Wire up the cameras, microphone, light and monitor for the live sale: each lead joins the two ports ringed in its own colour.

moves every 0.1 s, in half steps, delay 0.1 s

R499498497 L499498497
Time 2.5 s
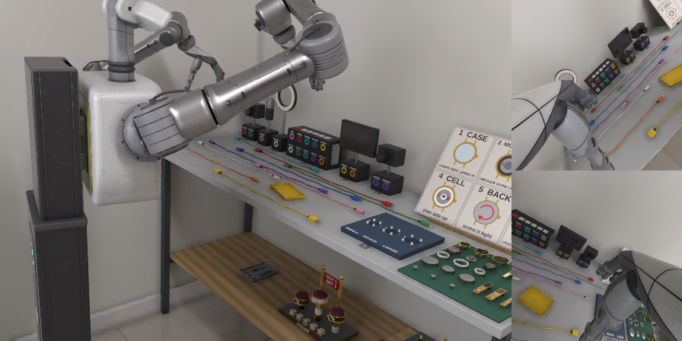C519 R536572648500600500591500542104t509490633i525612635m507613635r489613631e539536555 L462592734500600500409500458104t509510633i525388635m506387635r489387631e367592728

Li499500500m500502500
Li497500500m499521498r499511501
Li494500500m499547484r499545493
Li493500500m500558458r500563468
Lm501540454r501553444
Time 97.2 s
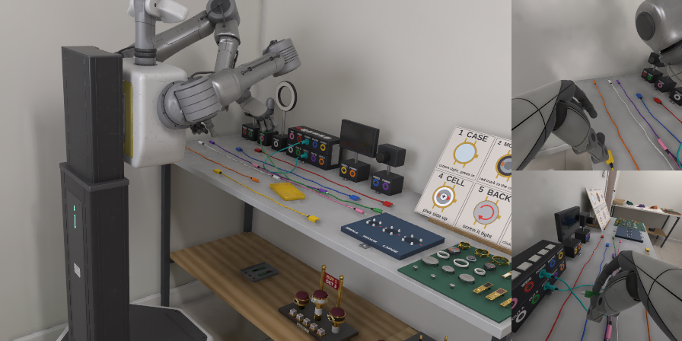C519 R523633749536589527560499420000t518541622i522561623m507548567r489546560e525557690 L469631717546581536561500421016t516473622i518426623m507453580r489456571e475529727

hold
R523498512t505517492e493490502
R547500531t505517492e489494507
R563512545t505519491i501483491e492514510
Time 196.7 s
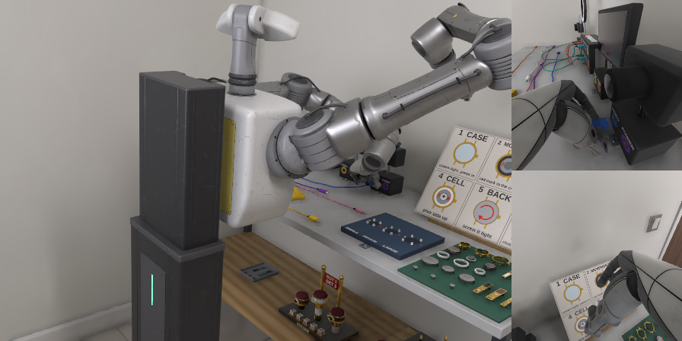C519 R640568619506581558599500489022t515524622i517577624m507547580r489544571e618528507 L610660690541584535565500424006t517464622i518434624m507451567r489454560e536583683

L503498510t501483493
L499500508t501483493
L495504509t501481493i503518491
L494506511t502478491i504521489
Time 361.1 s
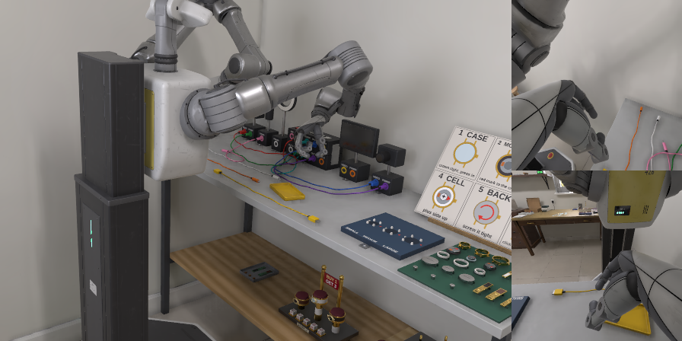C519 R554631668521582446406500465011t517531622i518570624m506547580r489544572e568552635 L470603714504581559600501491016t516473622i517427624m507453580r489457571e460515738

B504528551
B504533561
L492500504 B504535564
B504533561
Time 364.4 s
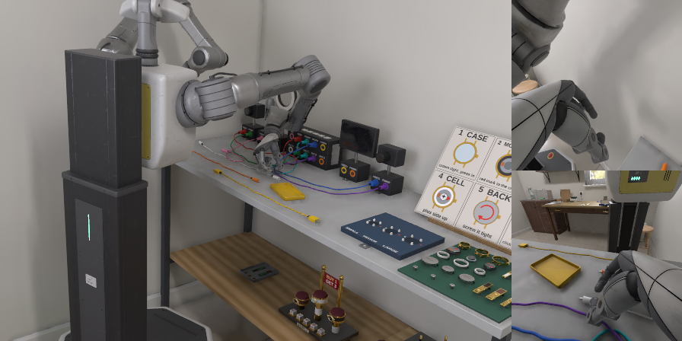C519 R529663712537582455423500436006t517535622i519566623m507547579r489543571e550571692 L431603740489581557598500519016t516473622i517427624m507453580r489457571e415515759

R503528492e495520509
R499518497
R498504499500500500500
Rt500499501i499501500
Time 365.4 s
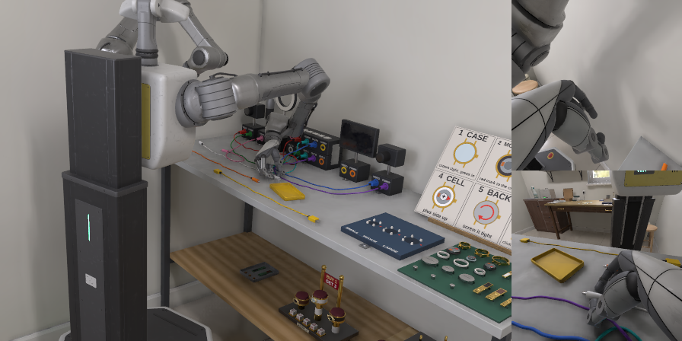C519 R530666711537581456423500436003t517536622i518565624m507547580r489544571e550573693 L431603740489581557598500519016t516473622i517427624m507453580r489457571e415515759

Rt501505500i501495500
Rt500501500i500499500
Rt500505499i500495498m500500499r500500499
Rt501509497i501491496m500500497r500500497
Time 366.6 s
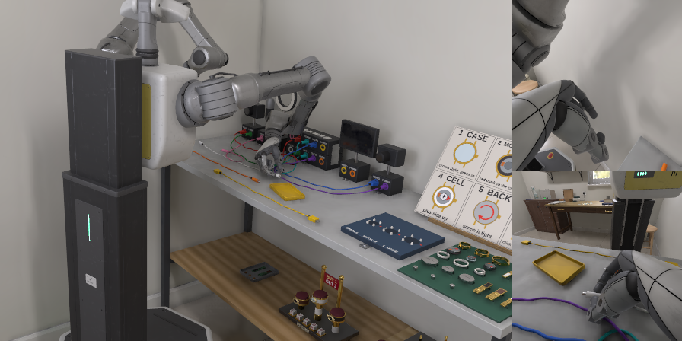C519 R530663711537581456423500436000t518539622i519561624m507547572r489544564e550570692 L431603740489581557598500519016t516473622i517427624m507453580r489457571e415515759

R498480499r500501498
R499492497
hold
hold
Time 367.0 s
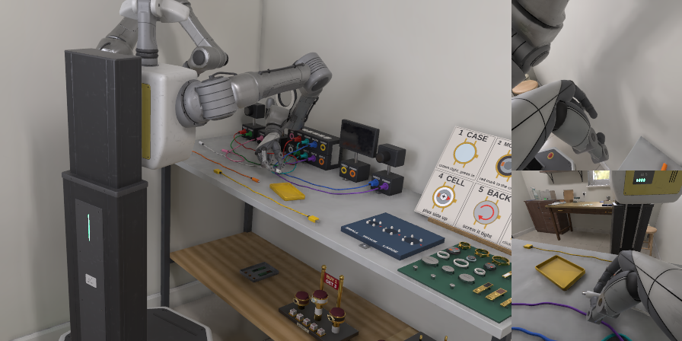C519 R530659711537581456423500436000t518539623i519561624m507548569r489546561e550568691 L431603740489581557598500519016t516473622i517427624m507453580r489457571e415515759

R498474512500492500500t500507497i501494497m500500501r500500501
R498448525502484501500t501512495i502488494
R498426537502476501500t502518493i504484491
R498418542501472503500t502517493m500500499r500501499
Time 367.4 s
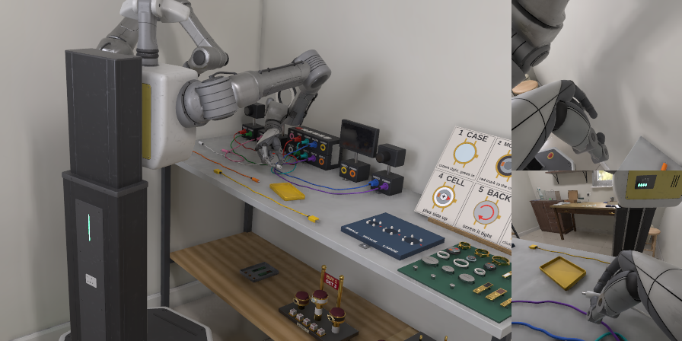C519 R530650716541582460430500428000t518540622i519561623m507548570r489546562e548562693 L431603740488581557598500519016t516473622i517427624m507453580r489457571e415515759

R497416547501468503500t502519492i504482490m500501498
R498424548501466503500t502522489i504479487
R499442546502466501500t503526487i505476484r500500499e457468528
R498464544502464501500t503529485i506474482e459478528
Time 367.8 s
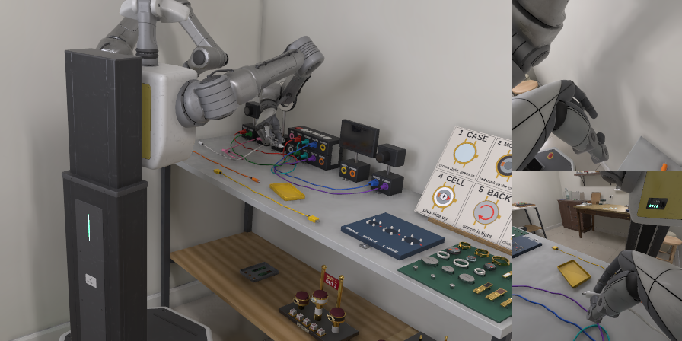C519 R531636726546584471447499415000t518540622i520560623m507549568r489546561e540553697 L431603740488581557598500519016t516473622i517427624m507453580r489457571e415515759

R498482542499464502500t504532482i506471478e460492531
R499492540499464502500t503529485i505474482m500500499
R501498540501464503500t503524488i505478486r500501499
R501498540503462503500t502522489i504480487
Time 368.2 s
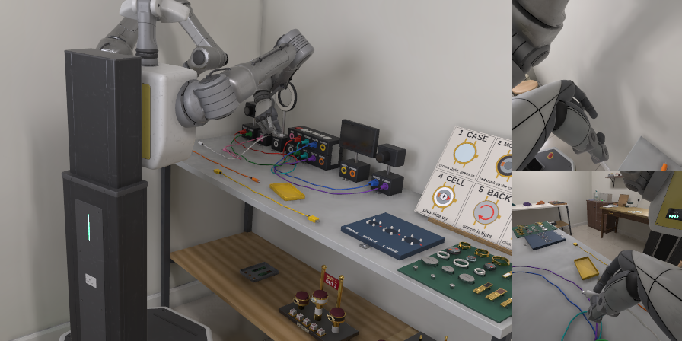C519 R531633735551585483471499404000t518540622i519560623m507549568r489546560e533551702 L431603740489581557598500519016t516473622i517427624m507453580r489457571e415515759

R499498540501462503500t502518491i504483490
R499498540501462503500t502522489i504480487
R499498540501462503500t503525487i505477485
R501498540501464503500t503525487
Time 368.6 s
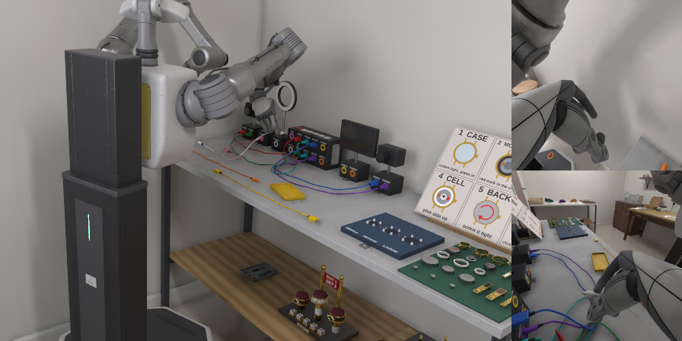C519 R531633745551586498498499400000t518540622i519560623m507549567r489547560e528550705 L431603740489581557598500519016t516473622i517427624m507453580r489457571e415515759

R501498540501464504500t503525487
R502498539501462504500t504529484i506474481
R502500539501462503500t504532482i506471479
R500504538499464502500t505535479i508469475
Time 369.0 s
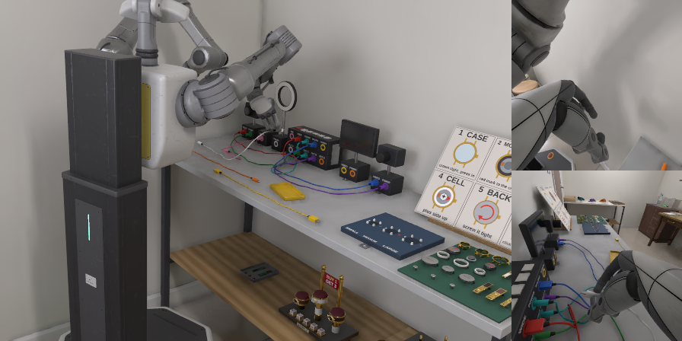C519 R532633756546588513528499404000t518540622i519560623m507549567r489547560e525549707 L431603740489581557598500519016t516473622i517427624m507453580r489457571e415515759

R500522538499466502500t505535479r500499501
R502542537499468504500t505534479
R502560532499472502500t505534479
R502570526501476503500t505534479
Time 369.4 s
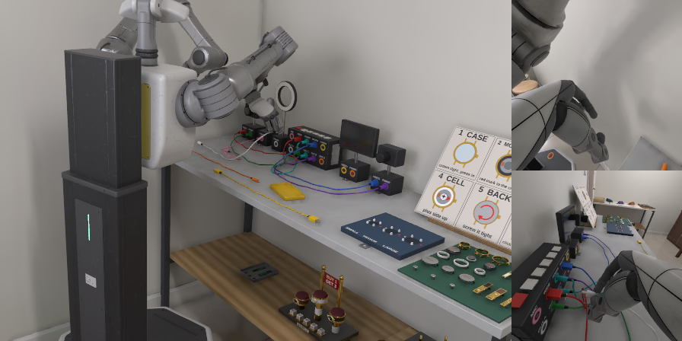C519 R532640763541589521547499412000t518541622i519560623m507549567r489546560e522553710 L431603740489581557598500519016t516473622i517427624m507453580r489457571e415515759

R507572523501480503500t505534479
R513566523500484500500t505534479
R523552527500490500500t505534479
R531538527t505534479
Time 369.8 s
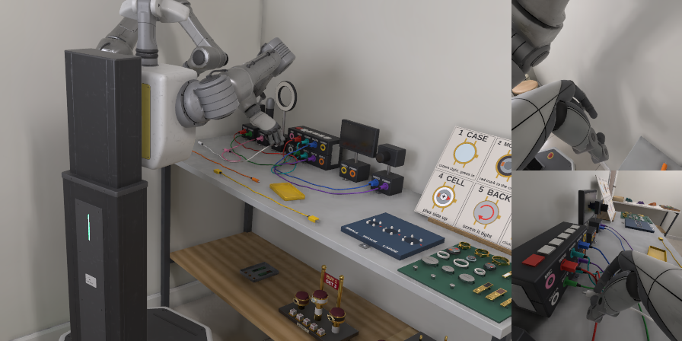C519 R534654770537589526559498419000t518541622i519560623m507549567r489546560e521564713 L431603740489581557598500519016t516473622i517427624m507453580r489457571e415515759

R536526525t505535479i508468475
R533518522t505535478
R521510513t505535478
Rt505535478
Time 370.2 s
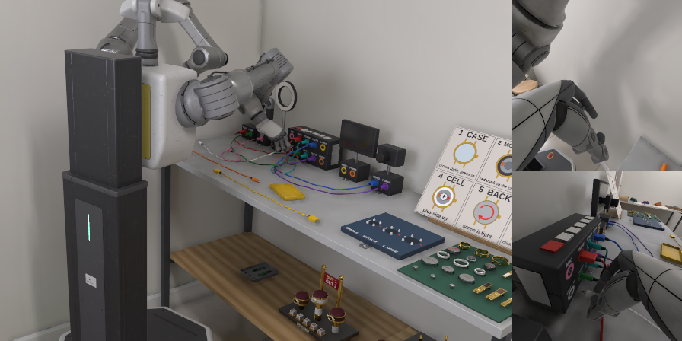C519 R541660775537589526559499419000t518541622i519561623m507549567r489546560e521570714 L431603740489581557598500519016t516473622i517427624m507453580r489457571e415515759

R503500499502498501500t505535478i508467474
Rt505535478
Rt505535478
R501498498t505535478
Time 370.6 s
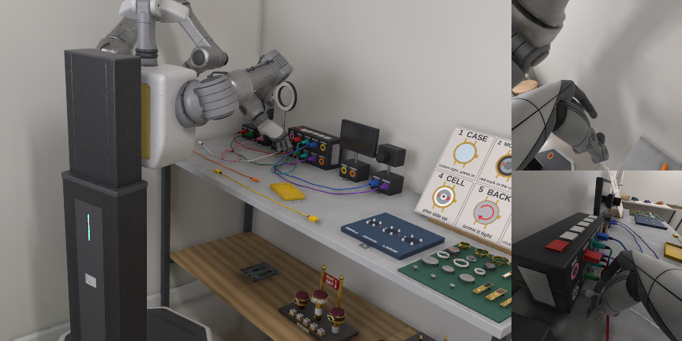C519 R541660775537589527560499420000t518541622i519561623m507549567r489546560e521570714 L431603740489581557598500519016t516473622i517427624m507453580r489457571e415515759

R501498504t505535478
R502496511499498502500t505535478
R507496511t505535478
R509498510t505535478
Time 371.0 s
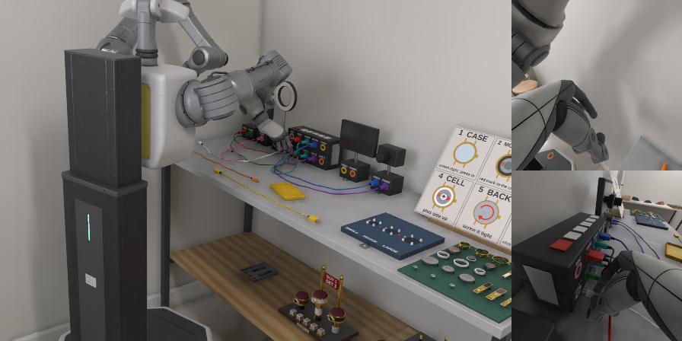C519 R542660777536589527560500420000t518541622i519561623m507549567r489546560e521571714 L431603740489581557598500519016t516473622i517427624m507453580r489457571e415515759

R510498508t505535478
R510498508t505535478
R510500508t505535478
R512500508t505535478
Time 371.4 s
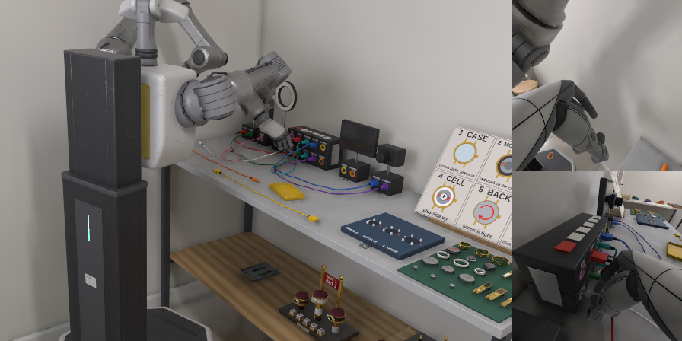C519 R542660778537589527559500420000t518541622i519561623m507549567r489546560e520572715 L430603740489581557598500519016t516473622i517427624m507453580r489457571e415515759

Rt505535478
Rt505535478
Rt505535478
Rt505535478
Rt505535478
R515498505t505535478
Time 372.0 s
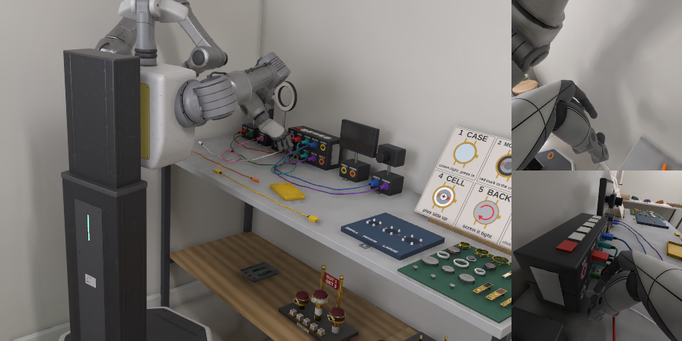C519 R542660779538589527559500419000t518542623i519561623m507549567r489546560e520572715 L430603740489581557598500519016t516473622i517427624m507453580r489457571e415515759

R518498508t505535478
R522498510t505535478
R524498510t505534478
Rt505534478
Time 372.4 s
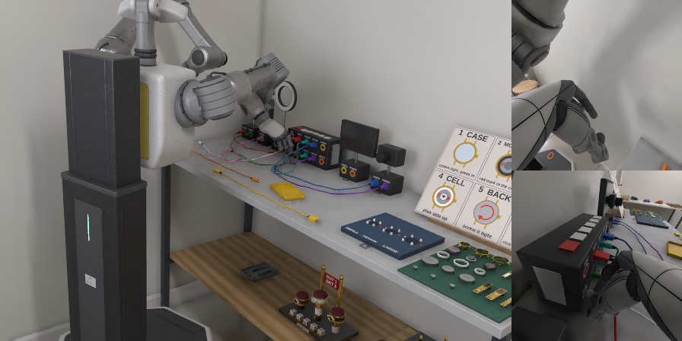C519 R543660779538589527559499419000t518542622i519562623m507549567r489546560e519574716 L430603740489581557598500519016t516473622i517427624m507453580r489457571e415515759

R523498508499494504500t505534478
R521500505t505534478
Rt505534478
Rt505534478
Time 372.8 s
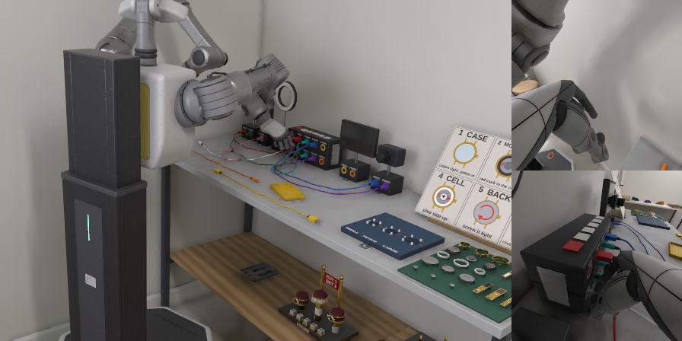C519 R544660780537589527559499420000t518542622i519562623m507549567r489546560e519574715 L430603740489581557598500519016t516473622i517427624m507453580r489457571e415515759

R515498501t505534478
R510496497t505534478
R504496493t505534478
R503496492t505534478
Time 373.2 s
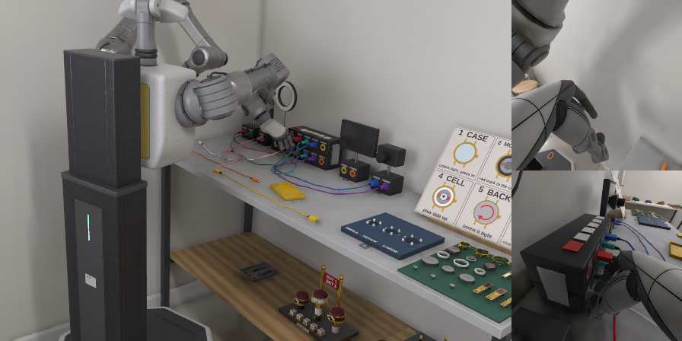C519 R544660780538589527560499420000t518542622i519562623m507549567r489546560e519573715 L430603740489581557598500519016t516473622i517427624m507453580r489457571e415515759

Rt505534478
Rt505534478
Rt505534478
Rt504534478i508466474
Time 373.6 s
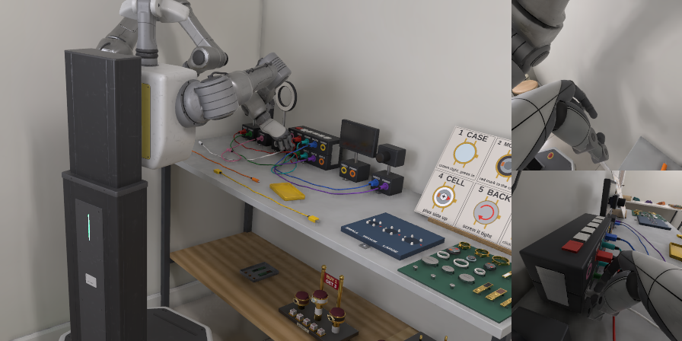C519 R544660780537589527560499420000t518542623i519562623m507549567r489546560e520573715 L430603740489581557598500519016t516473622i517427624m507453580r489457571e415515759

R501496496t503524486i506475483m500499503r500499502
R501498498500500500500t499503496i501494495m500498508r500497506
Rt498487500i499510500m500500509r500498507
Rt497485500i498513501m500500506r500499506 L502496501
Rt497484501i498514502r500500506 L510486514
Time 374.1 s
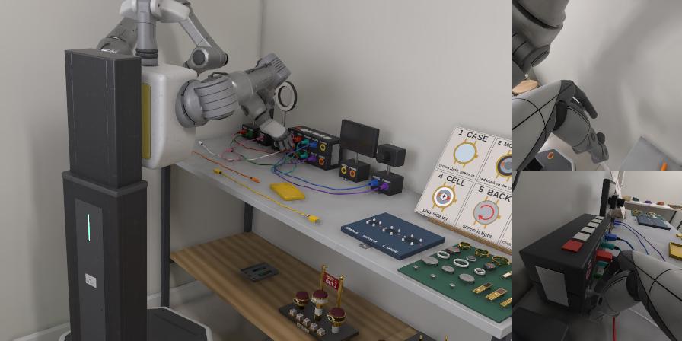C519 R544660780538589527560499420004t517536622i519565622m507548575r489544567e519573715 L431603740489581557598500519016t516473622i517427624m507453580r489457571e415515759

Rt499494500i499511501m500500502 L521472530e478494503
Ri499509500m500500502r500500502 L533458545e474474485
R503494492t500502500m500500503 L541448554e475460468
R493480489 L544442557e481462468
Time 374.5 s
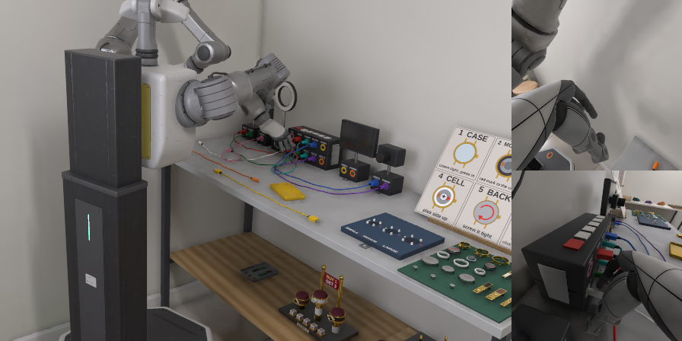C519 R543660780537589527560499420018t516527622i517575623m507547579r489544571e519573715 L437596750488582556598501520016t516473622i517427624m507453580r489457571e409510756

R482466485 L545440562e488476479
R463464490 L544442564e496476475
R449464493i499503501 L545442562e503484478
R446452490i500501501 L545440562e508494488
